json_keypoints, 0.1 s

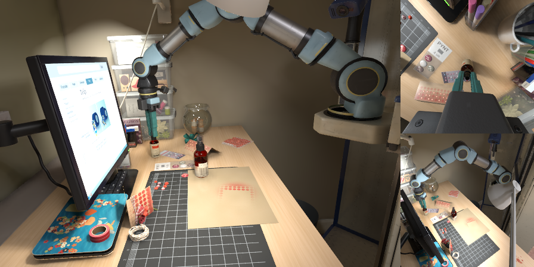R 485 -697 99, -1 0 -100, 4 -100 0, 15. Camera 953 97 387, -63 -71 -31, -74 68 -5
{"arm": {"points": [486.2, -696.9, 218.5, 484.2, -679.6, 98.5, 485.6, -714.2, 98.5]}}

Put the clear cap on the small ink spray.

{"arm": {"points": [486.6, -697.5, 217.6, 484.3, -674.6, 97.6, 486.2, -720.2, 97.5]}}
